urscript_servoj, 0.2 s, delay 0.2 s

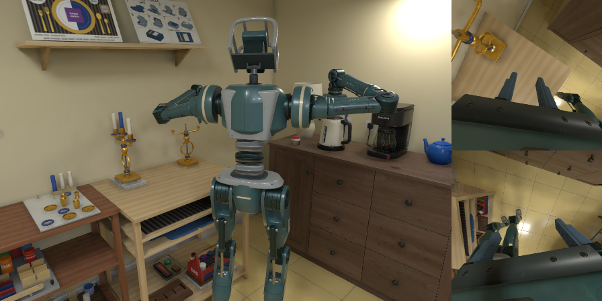R joints 114 84 -88 129 -71 108 -132, 300 -335 409, 0 0 -100, 0 -100 0, 110. L joints 26 73 -9 108 -103 97 11, 430 433 328, 25 -4 -97, -16 -99 0, 39. Torso joints 481. Base. Camera -1286 -358 696, 90 34 -28, 35 -94 -2
servoj([1.9951, 1.4660, -1.5416, 2.2583, -1.2365, 1.8821, -2.2956]) # right
rq_move(0) # right
servoj([0.4555, 1.2747, -0.1510, 1.8825, -1.7929, 1.6952, 0.1908]) # left
rq_move(164) # left
set_torso([0.481])
set_base([0.000, 0.000, 0.0000])

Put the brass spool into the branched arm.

servoj([1.9980, 1.4690, -1.5390, 2.2641, -1.2332, 1.8841, -2.2919]) # right
servoj([0.4415, 1.2833, -0.1402, 1.8872, -1.7860, 1.6884, 0.1915]) # left
set_base([-0.046, 0.020, 0.0778])
